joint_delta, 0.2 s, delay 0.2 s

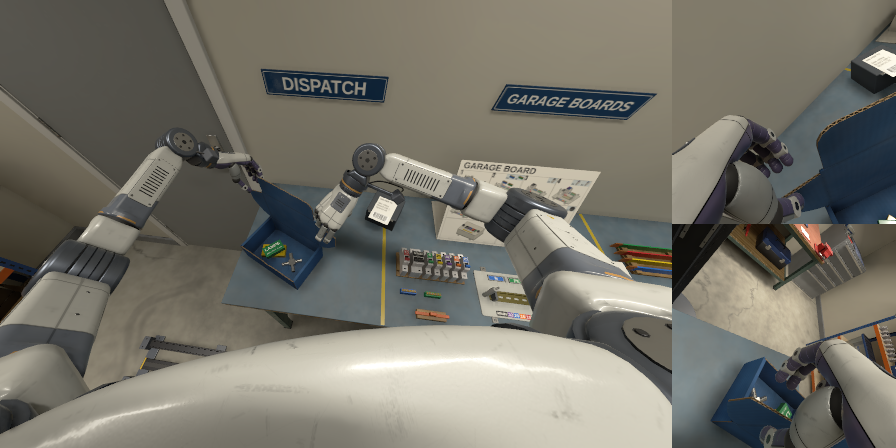R joints 56 34 -68 98 98 -76 -89, 448 -38 229, 18 21 -96, -75 66 0, 48, tips 15 15 125, 24 78 125, 6 78 125, -10 40 66, -21 40 59. L joints 52 33 -45 66 83 -67 -22, 647 186 231, -20 -23 -95, -75 67 0, 30, tips 15 -24 124, 21 -69 126, 4 -69 125, -12 -69 122, -28 -72 109. Torso joints 912. Base. Head -8 57. Camera 120 -9 760, 54 -7 -84, -13 -99 0

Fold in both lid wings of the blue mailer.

R476492517493480492493494t500505500i500495500m500495500r500501499l500500500 L494496500489500507488493t500495500i500506500m500505500r500505500l500505500 B500500500 E501500
